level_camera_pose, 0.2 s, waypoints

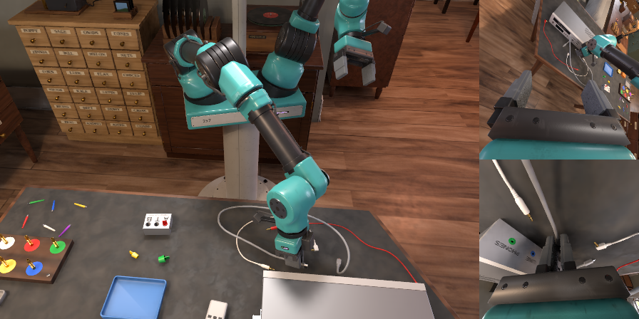R 131 775 471, 13 97 -19, 46 12 88, 9. L 317 493 870, 0 55 -84, -91 -35 -23, 86. Camera 805, 0 68 73, 100 1 0
R533694368513597481546512588009 L579623467500555416409465477086

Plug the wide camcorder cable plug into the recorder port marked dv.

R532689368524595481536509593000 L576622455489554416406467490081
